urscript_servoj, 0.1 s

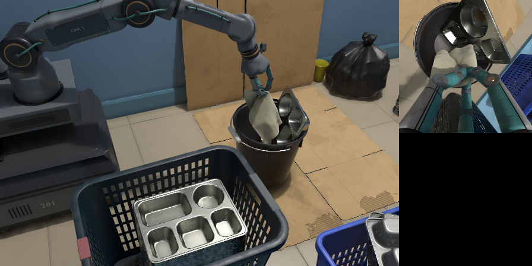R joints 18 66 44 -15 56 45, 795 -238 403, 35 -11 -93, 17 -97 18, 0, tips 0 -4 148, 6 4 149, -9 7 148. Torso joints 22. Camera 210 -1206 1173, 26 71 -66, 94 -34 0
servoj([0.3142, 1.1519, 0.7727, -0.2574, 0.9769, 0.7856])
rq_move(255)
set_thumb([0.000, -0.004, 0.148])
set_index([0.006, 0.004, 0.149])
set_middle([-0.009, 0.007, 0.148])
set_torso([0.022])

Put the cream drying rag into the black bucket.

servoj([0.3135, 1.2272, 0.8080, -0.2197, 0.8402, 0.8276])
rq_move(232)
set_thumb([0.000, 0.014, 0.138])
set_index([-0.015, -0.009, 0.134])
set_middle([0.011, -0.006, 0.135])
